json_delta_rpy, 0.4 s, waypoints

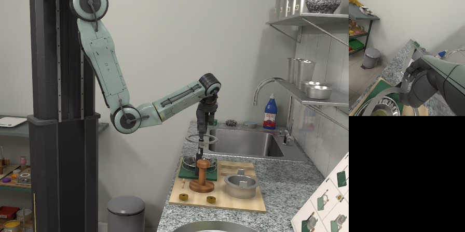R 143 500 1060, -3 3 -100, -69 72 5, 50, tips 19 24 148, 31 96 150, 8 90 150, -14 51 67. Base. Camera 1224 -584 1466, -74 63 -22, 64 77 5

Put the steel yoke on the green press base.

{"arm": {"position": {"x": 2.1, "y": 0.3, "z": 1.2}, "rotation": {"roll": 0.9, "pitch": -0.8, "yaw": -3.2}, "grip": 0.31, "thumb": {"thumb_x": 1.9, "thumb_y": 27.1, "thumb_z": -6.4}, "index": {"index_x": -1.9, "index_y": -12.8, "index_z": -1.3}, "middle": {"middle_x": 0.3, "middle_y": -14.1, "middle_z": -3.4}, "ring": {"ring_x": 0.0, "ring_y": 0.0, "ring_z": -0.1}}}
